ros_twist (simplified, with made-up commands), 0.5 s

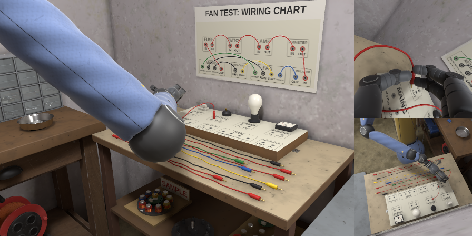R 966 -65 127, 84 47 -28, 51 -49 71, 2, tips 0 -14 159, 15 9 160, -15 12 161. Base. Camera -96 -907 496, 75 58 -32, 60 -80 -4

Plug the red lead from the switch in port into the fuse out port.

twist: {linear: {x: 0.126, y: -0.081, z: -0.002}, angular: {x: 1.05, y: 0.09, z: -0.81}}
gripper: {position: 0.000}
thumb: {thumb_x: 0.000, thumb_y: 0.000, thumb_z: 0.000}
index: {index_x: 0.000, index_y: -0.002, index_z: 0.000}
middle: {middle_x: 0.000, middle_y: 0.000, middle_z: 0.000}
cmd_vel: {linear: {x: 0.000, y: 0.000}, angular: {z: 0.000}}
